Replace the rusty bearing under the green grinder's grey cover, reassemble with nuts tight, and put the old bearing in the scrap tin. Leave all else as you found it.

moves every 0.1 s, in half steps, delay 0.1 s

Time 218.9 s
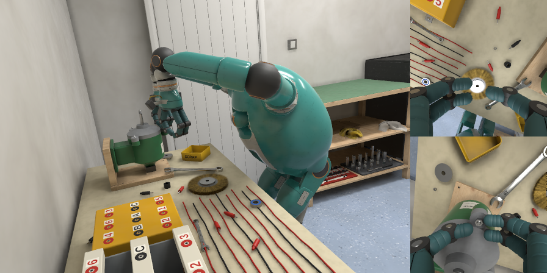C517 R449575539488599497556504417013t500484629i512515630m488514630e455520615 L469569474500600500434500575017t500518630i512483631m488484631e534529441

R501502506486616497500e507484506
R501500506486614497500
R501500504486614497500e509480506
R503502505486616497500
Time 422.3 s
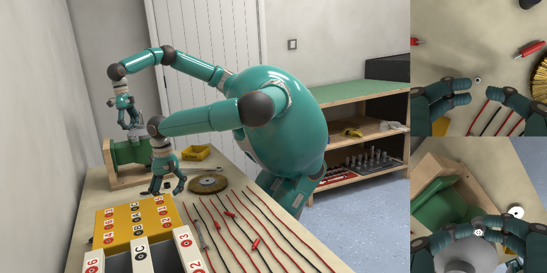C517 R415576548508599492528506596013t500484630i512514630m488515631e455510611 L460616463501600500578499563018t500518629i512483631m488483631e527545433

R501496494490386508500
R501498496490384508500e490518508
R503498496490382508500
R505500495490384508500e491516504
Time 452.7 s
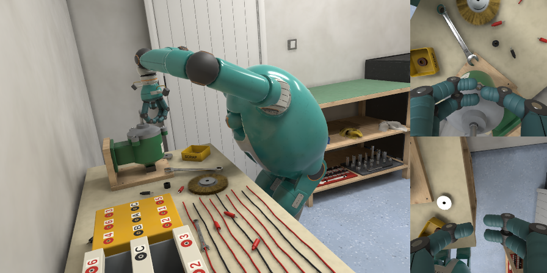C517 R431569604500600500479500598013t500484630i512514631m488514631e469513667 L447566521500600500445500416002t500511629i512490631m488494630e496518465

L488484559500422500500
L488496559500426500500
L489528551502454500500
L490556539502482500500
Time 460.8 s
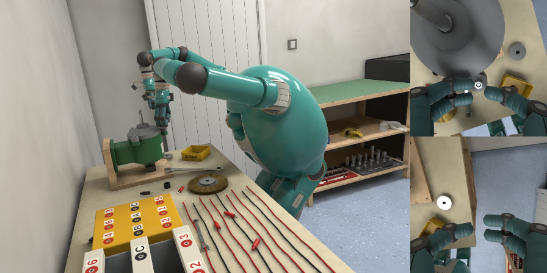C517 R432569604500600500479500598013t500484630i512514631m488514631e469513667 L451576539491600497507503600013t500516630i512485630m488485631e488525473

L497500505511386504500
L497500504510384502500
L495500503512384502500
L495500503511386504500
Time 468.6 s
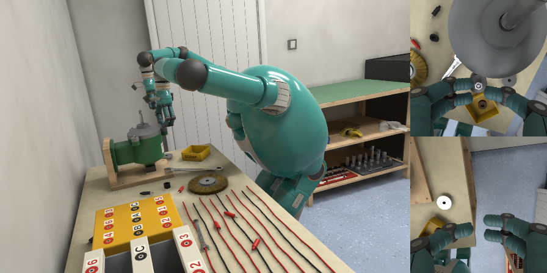C517 R432569604500600500479500598013t500484630i512514631m488514631e469513667 L451577540489599497436495577013t500516629i512485631m488485631e488523474

L496500501511390504500
L496498501511388504500e507478506
L494500499514388503500
L494500499514388503500
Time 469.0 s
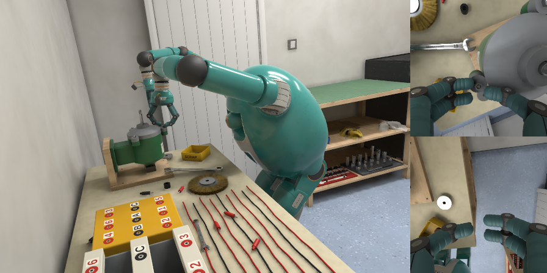C517 R432569604500600500479500598013t500484630i512514631m488514631e469513667 L450576540489599496401489494013t500516629i512485631m488485631e490518475

L495502497514388503500
L496502497511390504500e509480504
L497502495511390504500
L499502496512396502500t500497500i500504500m500505500
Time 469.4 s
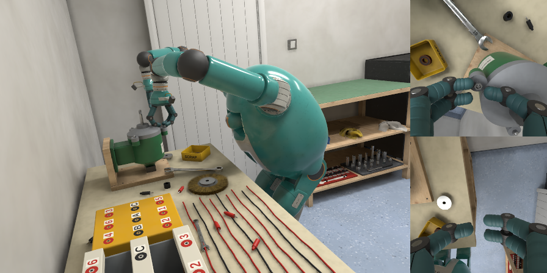C517 R432569604500600500479500598013t500484630i512514631m488514631e469513667 L449577540489599497439490421013t500516629i512485631m488485631e491515476

L499502496508434502500t500496500i500505500
Lt500496500i500505500m500506500
Lt500496500i500505500m500506499
L500500500500500500500t500497500i500499500m500506499
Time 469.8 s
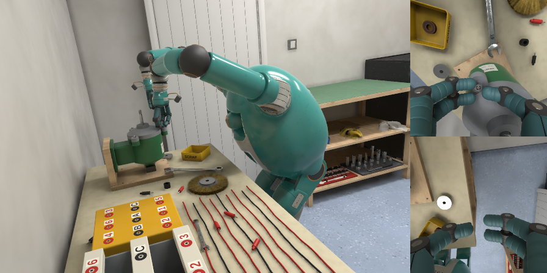C517 R432569604500600500479500598013t500484630i512514631m488514631e469513667 L448577539489599497474494404005t500512629i512489631m488490631e492514476

Lt500501500i500501500m500501500
Lt500499498i500503498m500501499
hold
L500502500500508500500t500497498i500505498m500502498
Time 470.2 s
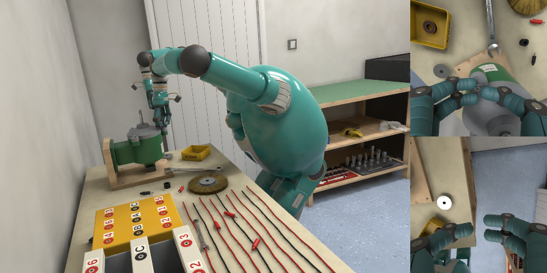C517 R432569604500600500479500598013t500484630i512514631m488514631e469513667 L448577539489599497474494404002t500511629i512489631m488493630e492514476

L500500502494546499500t500498499i500504499m500502499
L501500504490588498500
L501502504488608498500t500498499e494512499
L503502505487612495500t500497499i500504498m500501500
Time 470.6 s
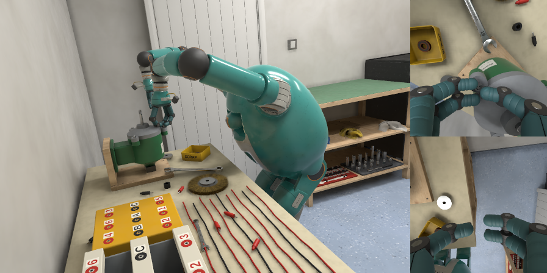C517 R432569604500600500479500598013t500484630i512514631m488514631e469513667 L449577540489599497428490431001t500511628i512491631m488495629e491516475

L503502505486612497500t500496499m500501500
L505502505488612498500t500495498i500504498m500502500
L505502503487612495500i500505498
L506502501487612495500t500494497i500506497m500502499e495514497
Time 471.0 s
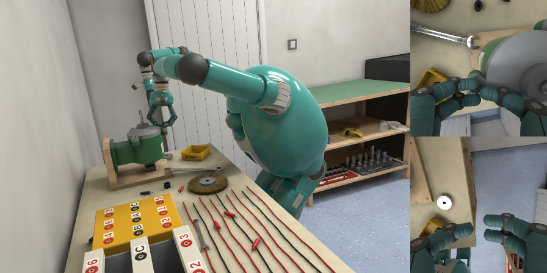C517 R432569604500600500479500598013t500484630i512514631m488514631e469513667 L449577540488599497401488498000t500510629i512491631m488496629e489519475

L508502500486610497500i500507497m500502499
L509502498486612497500t500493497i500508496m500502499
L507502497487612495500t500493496m500502499
L507502495487612495500
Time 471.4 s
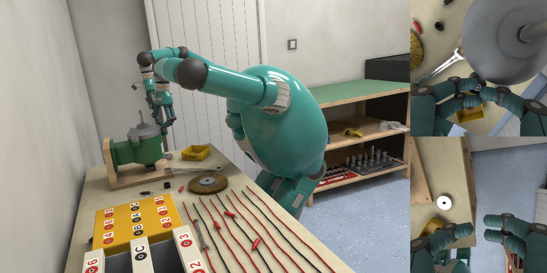C517 R431569604500600500479500598013t500484630i512514631m488514631e469513667 L450577540488599497432494573000t500510629i512491632m488498628e488522474

L506502493487612495500t500492496i500509495m500502499e499510494
L506502493486612497500t500491495i500510494m500503499
L504502491486610497500
L502502490486612497500t500491495i500512493m500503499
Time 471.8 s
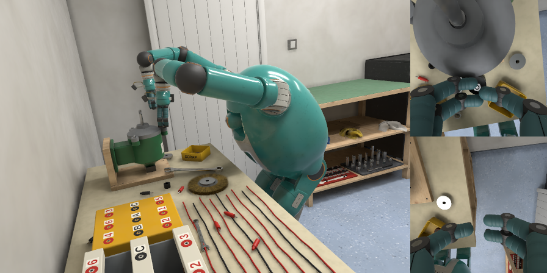C517 R432569604500600500479500598013t500484630i512514631m488514631e469513667 L451577539488599497519505598000t500509629i512490632m488500628e488526472

L500502490486612497500
L498502489486612497500t500489494i500513492m500503498e499510496
L496502489484610497500
L494502491484610497500t500488493i500514490m500504497
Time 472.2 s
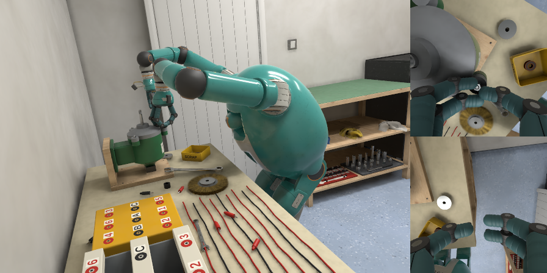C517 R432569604500600500479500598013t500484630i512514631m488514631e469513667 L451577538488599497586511550000t500509629i512490633m488500628e487529472

L492502490487612495500
L491502492487612495500
L491502494486610497500e498506502
L489502496486610497500
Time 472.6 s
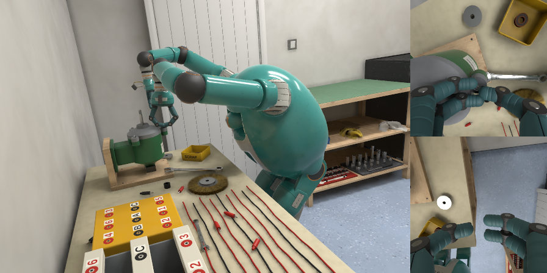C517 R432569604500600500479500598013t500484630i512514631m488514631e469513667 L450577538489599497595509469000t500509629i512490632m488500628e486532472

L490502498486610497500
L490500500488604498500t500491495i500511493m500503498
L492500498494566499500t500497498i500504498m500501499
L494502499t500501500i500499500m500499500
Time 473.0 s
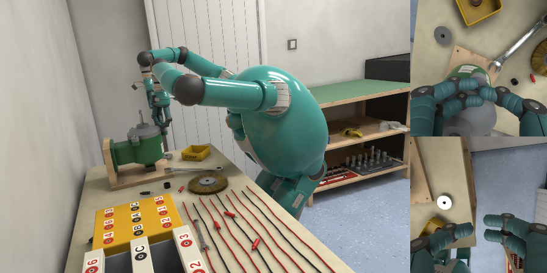C517 R432569604500600500479500598013t500484630i512514631m488514631e469514667 L449577538489599497553503415000t500509629i512491632m488500628e485534472

L494502499500502502500t500502500i500498500m500498500
Lt500504500i500496500m500496500
Lt500505500i500495501m500495500
Lt500506500i500493500m500489501
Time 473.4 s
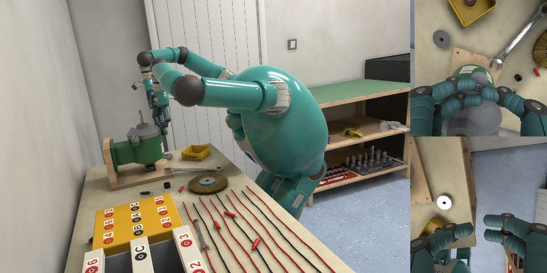C517 R432569604500600500479500598013t500484630i512514631m488514631e469514667 L449577538489599497551503414001t500512629i512489631m488498628e485534472

Lt500503500m500490502
Li500495499m500491502
L500500500m500494502
Li500502499m500494502
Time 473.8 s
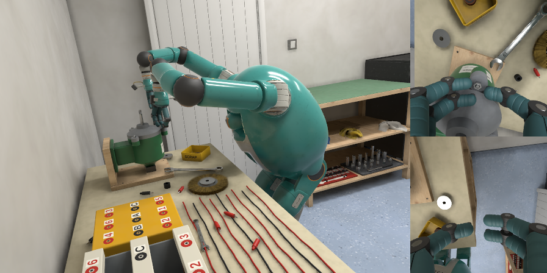C517 R432569604500600500479500598013t500484630i512514631m488514631e469514667 L449577538488599497552503415013t500516629i512483631m488489629e485534472

Li500503500m500495503
Lm500495503
Lm500495503
Lm500495503
L498502500500492498500m500495503
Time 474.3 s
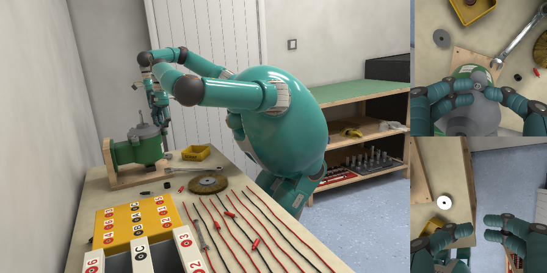C517 R432569604500600500479500598013t500484630i512514631m488514631e469514667 L449577538488599497552504415013t500516629i512485630m488486629e485534472

L500502498504454499500
L503500496510412502500m500496503
L503500495514390503500m500497503e507486493
L503502495514386503500
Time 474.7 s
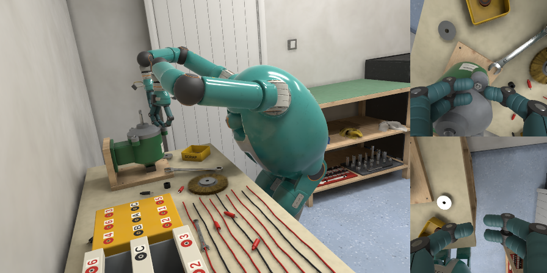C517 R432569604500600500479500598013t500484630i512514631m488514631e469514667 L449576538489599497577507436014t500516629i512485630m488484631e485533472

L505504497514386503500
L504504499514388503500m500499501
L504502501514388503500m500500501e507484497
L505502503514388503500m500501500
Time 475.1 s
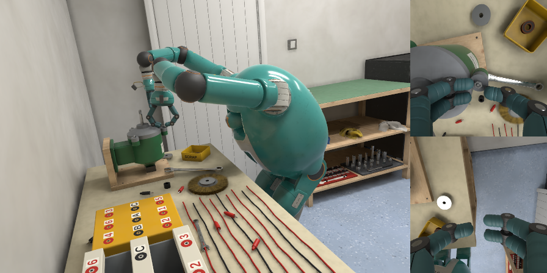C517 R432569604500600500479500598013t500484630i512514631m488514631e469513667 L450577537488599497596512526015t500516629i512485630m488483632e487530471

L505500505514388503500m500503498
L505500505514388503500
L503500505514388503500e503484507
L501500506514388503500
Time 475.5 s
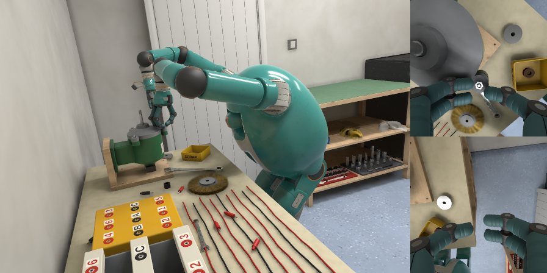C517 R432569604500600500479500598013t500484630i512514631m488514631e469513667 L451577538488599497544508589013t500516629i512485630m488485631e488527472

L499500506514386503500
L499500506514388503500e503484507
L497500505513388505500
L497498505513388505500
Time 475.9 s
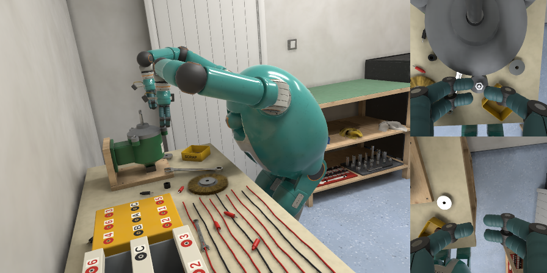C517 R432569604500600500479500598013t500484630i512514631m488514631e469513667 L451577539489599497472500596013t500516629i512485630m488485631e488524473

L497500504514388503500e505482507
L495500503514388503500
L494500501514388503500
L494500501514388503500
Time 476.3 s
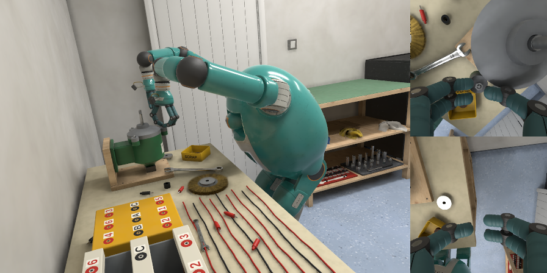C517 R432569604500600500479500598013t500484630i512514631m488514631e469513667 L450577540488599497406490533013t500516629i512485630m488485631e489520474

L494498499513388505500
L496500499513388505500e507480506
L496502497514388503500
L497502495514388503500
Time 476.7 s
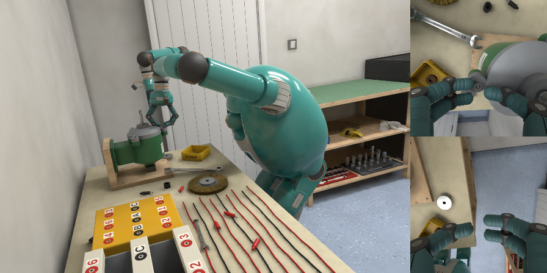C517 R432569604500600500479500598013t500484630i512514631m488514631e469513667 L449577540488599497409487461013t500516629i512485630m488485631e490518475

L497504495514388503500e507482506
L497502495514394503500t500497500i500504500m500504500
L498502498508434502500t500496500i500505500m500505500
L500502498502476500500t500496500m500505500
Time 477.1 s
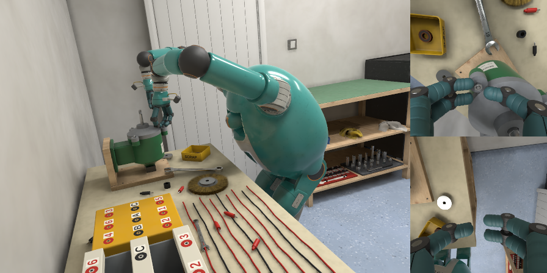C517 R432569604500600500479500598013t500484630i512514631m488514631e469513667 L448577539488599497473494404010t500514629i512487630m488487631e492514476

Lt500496501i500504501m500505500
Li500499501m500505500
Lt500502500m500505500
Lt500499498i500502499m500501499
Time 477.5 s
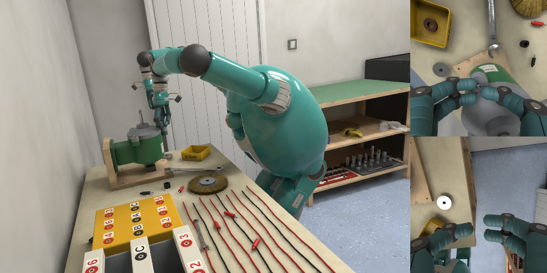C517 R432569604500600500479500598013t500484630i512514631m488514631e469513667 L448577539488599496478494403003t500511630i512489631m488493631e492513476

Lt500494495i500507497m500504497
Lt500489493i500510495m500506495
Lt500489493i500511494m500507495
L500500502500508500500t500489494i500511495m500506497
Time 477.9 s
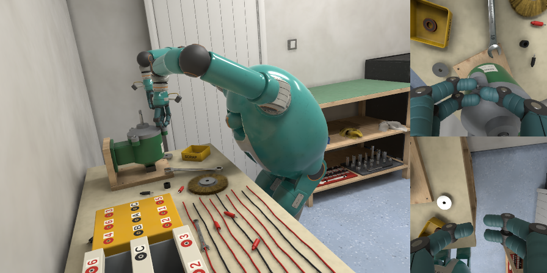C517 R432569604500600500479500598013t500484630i512514631m488514631e469513667 L448577539488599496478494403000t500510628i512490630m488496628e492513476

L501500504494548499500i500512494
L501500506490590498500
L503502507486608497500t500489493i500513494m500504498
L505502507486614497500e492514500
